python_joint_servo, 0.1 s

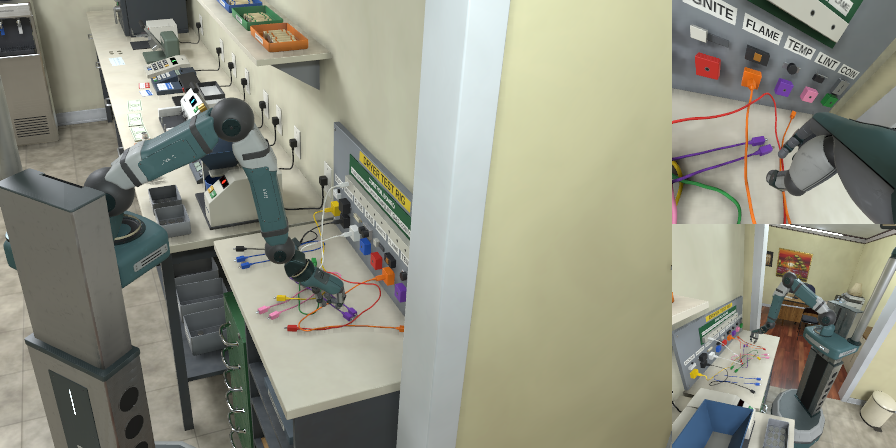R joints 55 54 117 -30 24, 379 -410 881, 25 7 -97, 28 -96 0, 12, tips 15 28 124, 15 66 125, 7 43 74. Torso joints 769. Base. Camera -946 -1194 2007, 75 44 -50, 50 -86 0
arm.servo_j([0.961, 0.940, 2.040, -0.524, 0.418])
arm.gripper.move(0.012)
arm.move_thumb(0.015, 0.028, 0.124)
arm.move_index(0.015, 0.066, 0.125)
arm.move_middle(0.007, 0.043, 0.074)
torso.move(0.769)
base.move(0.000, 0.000, 0.000)

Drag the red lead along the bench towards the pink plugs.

arm.servo_j([0.959, 0.995, 2.009, -0.548, 0.420])
arm.move_middle(0.006, 0.043, 0.074)
